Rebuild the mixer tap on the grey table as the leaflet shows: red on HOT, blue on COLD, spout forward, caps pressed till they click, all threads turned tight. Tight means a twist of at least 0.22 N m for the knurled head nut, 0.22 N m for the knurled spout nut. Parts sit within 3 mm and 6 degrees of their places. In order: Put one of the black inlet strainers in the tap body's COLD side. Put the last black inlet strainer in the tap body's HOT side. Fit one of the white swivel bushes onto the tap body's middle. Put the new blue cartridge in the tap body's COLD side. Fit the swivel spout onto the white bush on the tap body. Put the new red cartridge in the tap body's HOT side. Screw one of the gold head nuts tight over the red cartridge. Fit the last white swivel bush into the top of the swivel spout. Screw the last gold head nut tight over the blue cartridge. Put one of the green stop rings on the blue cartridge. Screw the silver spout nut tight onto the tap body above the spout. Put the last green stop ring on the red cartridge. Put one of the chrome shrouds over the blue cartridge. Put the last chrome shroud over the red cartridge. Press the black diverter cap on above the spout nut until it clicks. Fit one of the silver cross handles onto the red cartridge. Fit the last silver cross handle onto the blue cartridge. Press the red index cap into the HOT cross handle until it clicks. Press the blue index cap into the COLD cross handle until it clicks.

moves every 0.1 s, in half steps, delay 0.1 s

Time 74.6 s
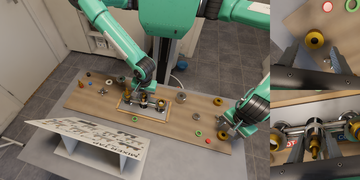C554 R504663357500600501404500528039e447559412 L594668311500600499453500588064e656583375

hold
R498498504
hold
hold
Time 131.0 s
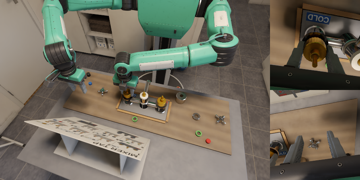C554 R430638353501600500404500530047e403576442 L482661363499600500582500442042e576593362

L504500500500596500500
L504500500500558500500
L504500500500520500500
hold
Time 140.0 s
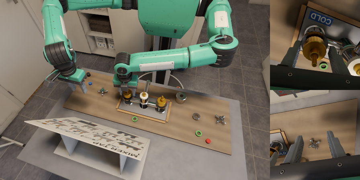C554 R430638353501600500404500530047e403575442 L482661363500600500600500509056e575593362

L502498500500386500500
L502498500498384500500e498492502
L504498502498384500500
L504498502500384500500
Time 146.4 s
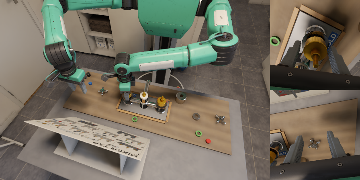C554 R430638353501600500404500530047e403575442 L482661363500600500482500598056e575591363

L502498502498384500500
L502496500500384500500
L504498500500384500500
L504498502500384500500
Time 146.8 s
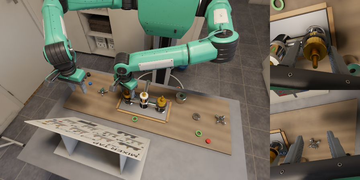C554 R430638353501600500404500530047e403576442 L482661363500600500412500547056e574588363

L502498502500384500500
L502498502498384500500
L502498502498384500500
L504496502500400500460
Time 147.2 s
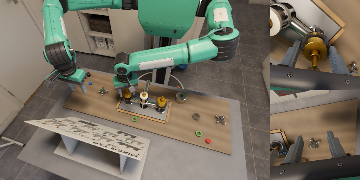C554 R430638353501600500404500530047e403576442 L482661363500600499408500461056e574586363

L504498500500444500460
L504498500500482500490
L504498500500498500490
L504498500500516500490
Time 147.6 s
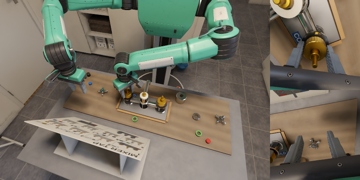C554 R430638353501600500404500530047e403576442 L482661363500600499421500439043e574585364

L504498500500560500500
L504498500500600500500e496508500
L504498500500612500500
L504498500500614500500
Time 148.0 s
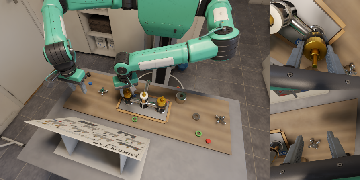C554 R430638353501600500404500530047e403575442 L482661363500600499400500499043e574586363

L504498500500616500500
L504498500500616500500
L504498500500616500500
L504498500500616500500
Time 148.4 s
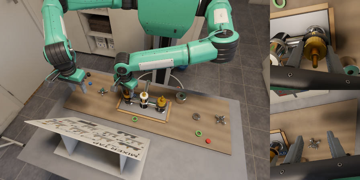C554 R430638353501600500404500530047e403575442 L482661363500600499437501578043e575589363

L504498500500614500500
L504498500500616500500
L504498500500616500500
L504498500500616500500
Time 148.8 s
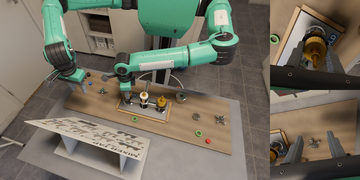C554 R430638353501600500404500530047e403575442 L482661363500600499521501598043e575591362

L504498500500616500500
L504498500500614500500e494502501
L504498500500616500500
L504500500500616500500
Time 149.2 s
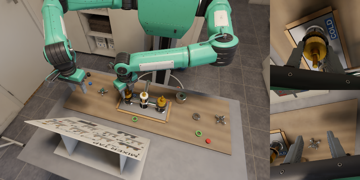C554 R430638353501600500404500530047e403576442 L482661363499600499589501545043e575592362

L504500500500616500500
L504500500500616500500
L504500500500614500500
L504500500500616500500
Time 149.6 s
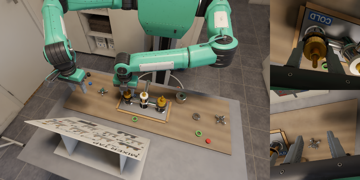C554 R430638353501600500404500530047e403576442 L482661363499600499591500459043e575594362

L504500500500616500500
L504500500500600500500
L504498500500556500500
L504498500500520500500
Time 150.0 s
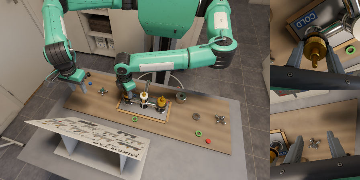C554 R430638353501600500404500530047e403576442 L482661363500600500545500411043e575595362

hold
L504498500500502500500
L504498500500500500513
hold
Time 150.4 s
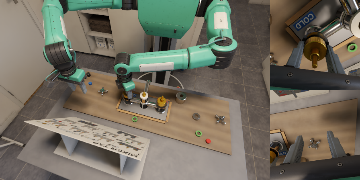C554 R430638353501600500404500530047e403576442 L482661363500600500544500410056e576595362

hold
hold
R506498503 L502496502
R514502500 L502486502
R527510495 L504470502
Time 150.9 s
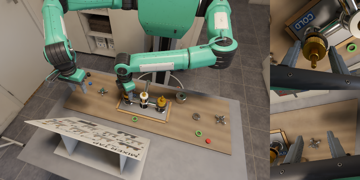C554 R431638353501600500405500530047e403576442 L482661363500600500544500410056e576595362

R548522487 L508448499500498500500
R567530481 L519430496500492500500
R581538479 L539424490500478500500e531454495
R591542476 L560430487500460500500
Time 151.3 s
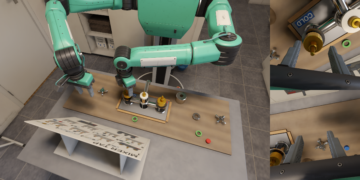C554 R442644350500600501404500530047e408578434 L485649362500600500548500412056e580587362

R595544477 L581446479500442500500
R593544474 L593466474500430500503
R591546474e555520444 L600482473500424500500
R591544476 L602496473502424500500
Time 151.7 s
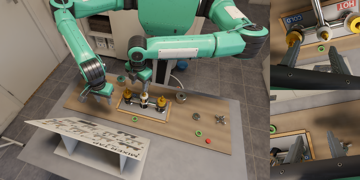C554 R462655344500600501405500530047e419582422 L503639356499600499583500444059e600581360

R589544478 L602504473502424500500
R585542477 L600510473500422498500
R575540480 L598516473500422498500e585500512
R564534485 L597522475500422500500
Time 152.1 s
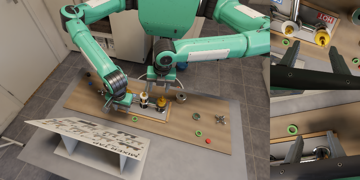C554 R483666338500600501405500530047e431588412 L528641349499600500600501508059e621581361

R549528490 L595526477500422500500
R537520492 L593530476500422498500
R523514497 L591538474500422498500
R510508499 L587544476500426500500
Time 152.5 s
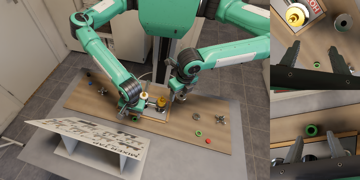C554 R492671336500600501405500530047e438591408 L547647344500600499582501558059e640584366

R504502500 L583548479500432500500e558522523
L574552482500442498500e552520522
L560554485500460498500e536522516
L546552489500476500500
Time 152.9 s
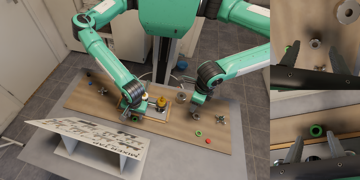C554 R493672336500600501405500530047e438591407 L564659339500600500545500589059e652589371

L529546493498488500500
L514538498
L504524500
L502514502
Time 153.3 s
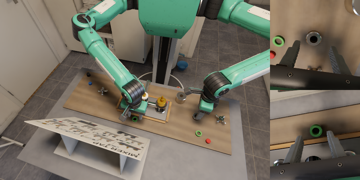C554 R493672336500600501405500530047e438591408 L570669337500600499538501593059e655593373

L500504502
hold
hold
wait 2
R496498504 L496496504
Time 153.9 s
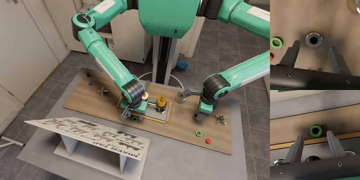C554 R493672336500600501405500530047e438591408 L570670337500600499538501592059e655594373

hold
hold
hold
R498508504
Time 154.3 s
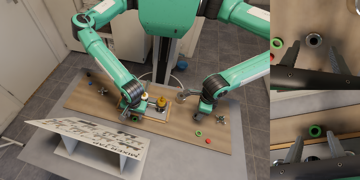C554 R492672336500600501405500530047e438591408 L570670337500600499538501592059e654593372

R498518502
R498524502
R500526502
R498522504
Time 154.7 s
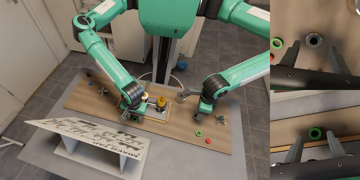C554 R492676336500600501404500530047e439594407 L570670337500600499538501592059e654593372

R498516504498500500500
R498510502
R498506502
hold
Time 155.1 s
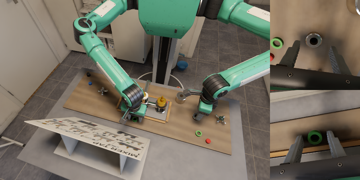C554 R492680336500600500405500530047e439596407 L570670337500600499538501592059e654593372

hold
R500498504500500500460
R500498504500500500460
R500498502500500500460
